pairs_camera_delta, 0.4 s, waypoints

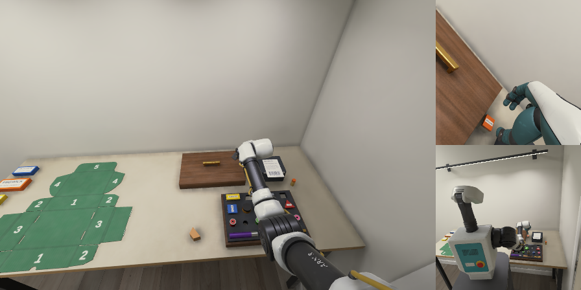R 149 64 889, 12 63 77, -25 -73 63, 41, tips 15 19 125, 24 74 125, 6 75 125, -10 40 66, -22 39 59. Base. Camera 706, 0 -77 -63

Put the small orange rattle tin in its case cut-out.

position x=+0 y=+49 z=+45 rotation rx=+0.5 ry=+1.2 rz=+0.8 grip=+1 thumb thumb_x=+0 thumb_y=-1 thumb_z=+0 ring ring_x=+0 ring_y=+0 ring_z=+0 little little_x=+0 little_y=+0 little_z=+0
